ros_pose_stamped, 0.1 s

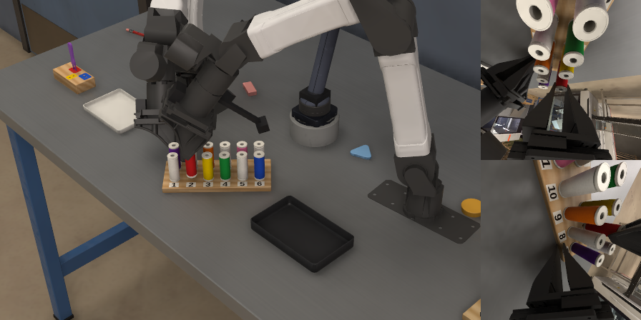R 245 -123 819, 43 40 -81, 60 54 59, 9. L 280 -67 877, 38 -43 -82, 74 68 -2, 19. Camera 1056 846 1739, -57 -57 -60, -69 72 -3
right_pose: {position: {x: 0.2446, y: -0.1232, z: 0.8188}, orientation: {x: 0.384, y: 0.870, z: 0.283, w: 0.123}}
right_gripper: {position: 0.0090}
left_pose: {position: {x: 0.2804, y: -0.0673, z: 0.8771}, orientation: {x: 0.382, y: 0.874, z: -0.128, w: 0.273}}
left_gripper: {position: 0.0188}

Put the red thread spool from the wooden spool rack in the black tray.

right_pose: {position: {x: 0.2446, y: -0.1231, z: 0.8188}, orientation: {x: 0.385, y: 0.870, z: 0.282, w: 0.122}}
right_gripper: {position: 0.0089}
left_pose: {position: {x: 0.2804, y: -0.0672, z: 0.8991}, orientation: {x: 0.382, y: 0.874, z: -0.128, w: 0.273}}
left_gripper: {position: 0.0088}
